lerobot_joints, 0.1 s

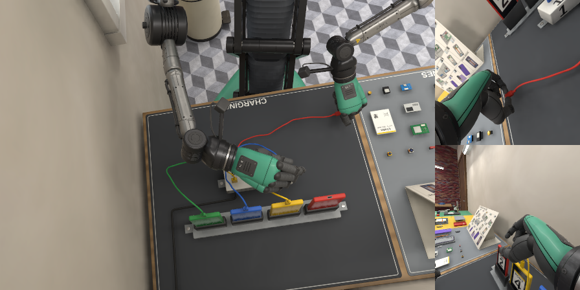R joints 39 8 -28 65 96 -60 -43, 532 72 264, -20 74 -65, 57 62 53, 13, tips 15 27 124, 15 66 125, 6 44 75, -10 40 66, -21 39 60. L joints 1 54 -57 119 -10 -77 87, 284 229 21, -7 13 -99, -94 -33 2, 1, tips 18 -35 106, 18 -58 107, 6 -43 67, -10 -40 59, -21 -40 54. Torso joints 391. Base. Camera 771 2 1021, -34 -13 -93, -10 99 -10
{"right_j1.pos": 38.5, "right_j2.pos": 8.3, "right_j3.pos": -28.2, "right_j4.pos": 64.7, "right_j5.pos": 96.4, "right_j6.pos": -60.1, "right_j7.pos": -42.6, "right_grip.pos": 13, "right_thumb_x.pos": 15.3, "right_thumb_y.pos": 26.8, "right_thumb_z.pos": 124.4, "right_index_x.pos": 15.0, "right_index_y.pos": 65.8, "right_index_z.pos": 125.2, "right_middle_x.pos": 6.4, "right_middle_y.pos": 43.6, "right_middle_z.pos": 74.9, "right_ring_x.pos": -10.1, "right_ring_y.pos": 40.0, "right_ring_z.pos": 66.5, "right_little_x.pos": -21.3, "right_little_y.pos": 39.3, "right_little_z.pos": 59.8, "left_j1.pos": 1.4, "left_j2.pos": 53.9, "left_j3.pos": -57.4, "left_j4.pos": 119.4, "left_j5.pos": -9.9, "left_j6.pos": -76.6, "left_j7.pos": 87.4, "left_grip.pos": 1, "left_thumb_x.pos": 17.6, "left_thumb_y.pos": -34.7, "left_thumb_z.pos": 105.8, "left_index_x.pos": 18.3, "left_index_y.pos": -58.4, "left_index_z.pos": 107.4, "left_middle_x.pos": 6.4, "left_middle_y.pos": -43.4, "left_middle_z.pos": 66.9, "left_ring_x.pos": -9.7, "left_ring_y.pos": -40.3, "left_ring_z.pos": 59.4, "left_little_x.pos": -21.3, "left_little_y.pos": -40.2, "left_little_z.pos": 54.0, "t1.pos": 390.8, "forward.pos": 0.0, "left.pos": 0.0, "turn_left.pos": 0.0}

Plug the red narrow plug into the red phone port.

{"right_j1.pos": 38.8, "right_j2.pos": 7.6, "right_j3.pos": -28.5, "right_j4.pos": 63.9, "right_j5.pos": 96.6, "right_j6.pos": -60.6, "right_j7.pos": -42.3, "right_grip.pos": 14, "right_thumb_x.pos": 15.1, "right_thumb_y.pos": 26.8, "right_thumb_z.pos": 124.4, "right_index_x.pos": 15.2, "right_index_y.pos": 65.7, "right_index_z.pos": 125.7, "right_middle_x.pos": 6.3, "right_middle_y.pos": 44.3, "right_middle_z.pos": 74.3, "right_ring_x.pos": -10.1, "right_ring_y.pos": 40.1, "right_ring_z.pos": 66.8, "right_little_x.pos": -21.1, "right_little_y.pos": 39.3, "right_little_z.pos": 60.0, "left_j1.pos": 4.4, "left_j2.pos": 58.4, "left_j3.pos": -53.3, "left_j4.pos": 123.9, "left_j5.pos": 1.8, "left_j6.pos": -71.9, "left_j7.pos": 81.7, "left_grip.pos": 0, "left_thumb_x.pos": 17.9, "left_thumb_y.pos": -37.4, "left_thumb_z.pos": 104.5, "left_index_x.pos": 19.1, "left_index_y.pos": -54.0, "left_index_z.pos": 105.2, "left_middle_x.pos": 6.3, "left_middle_y.pos": -43.4, "left_middle_z.pos": 64.9, "left_ring_x.pos": -9.8, "left_ring_y.pos": -40.8, "left_ring_z.pos": 57.7, "left_little_x.pos": -21.3, "left_little_y.pos": -41.3, "left_little_z.pos": 52.0, "t1.pos": 390.9, "forward.pos": 0.0, "left.pos": 0.0, "turn_left.pos": 0.0}
